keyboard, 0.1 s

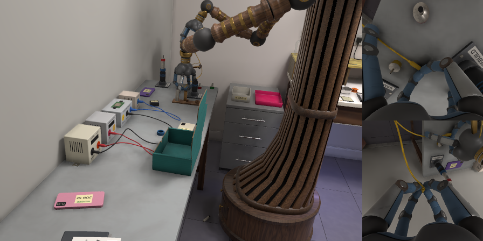R 47 425 2128, -46 88 -16, -74 -47 -47, 9, tips 0 -13 178, 15 1 179, 1 16 178, -14 -1 178. L 53 661 1908, 0 100 1, 97 0 -26, 0, tips 0 6 162, 132 0 168, 0 -9 162, -134 0 166. Base. Camera 1465, 2 42 91, 100 -5 0

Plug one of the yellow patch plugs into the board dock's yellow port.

R> x9 L> a1 r14 index -2 0 1 ring 3 0 2
